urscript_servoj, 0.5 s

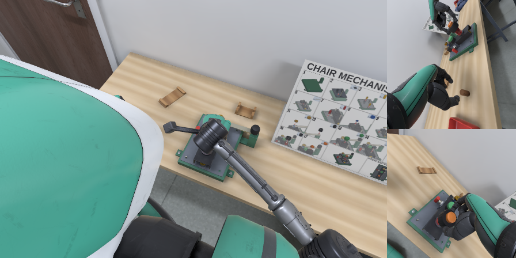R joints 33 34 -63 116 15 -77 56, 407 -28 949, -1 1 -100, 98 21 0, 29, tips 14 16 124, 15 74 125, 6 45 62, -10 43 56, -22 42 51. L joints 12 81 -52 114 89 -11 -52, 383 262 910, 34 -1 -94, -47 86 -17, 23, tips 15 -20 124, 15 -73 125, 6 -43 74, -10 -40 66, -22 -39 60. Torso joints 398. Base. Camera 9 -166 1664, 49 23 -84, 41 -91 -1
servoj([0.5820, 0.5876, -1.0994, 2.0296, 0.2593, -1.3470, 0.9832]) # right
rq_move(179) # right
set_thumb([0.014, 0.016, 0.124]) # right
set_index([0.015, 0.074, 0.125]) # right
set_middle([0.006, 0.045, 0.062]) # right
set_ring([-0.010, 0.043, 0.056]) # right
set_little([-0.022, 0.042, 0.051]) # right
servoj([0.2165, 1.4124, -0.8995, 1.9953, 1.5453, -0.1886, -0.9110]) # left
rq_move(194) # left
set_thumb([0.015, -0.020, 0.124]) # left
set_index([0.015, -0.073, 0.125]) # left
set_middle([0.006, -0.043, 0.074]) # left
set_ring([-0.010, -0.040, 0.066]) # left
set_little([-0.022, -0.039, 0.060]) # left
set_torso([0.398])
set_base([0.000, 0.000, 0.0000])

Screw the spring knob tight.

servoj([0.5074, 0.2956, -1.0551, 1.8905, -0.0702, -1.8520, 1.4867]) # right
rq_move(219) # right
set_thumb([0.016, 0.033, 0.121]) # right
set_index([0.017, 0.056, 0.121]) # right
set_middle([0.006, 0.044, 0.063]) # right
servoj([0.2165, 1.4134, -0.9001, 1.9977, 1.5368, -0.1874, -0.9028]) # left
set_ring([-0.009, -0.040, 0.066]) # left
set_base([0.000, 0.000, 0.0002])
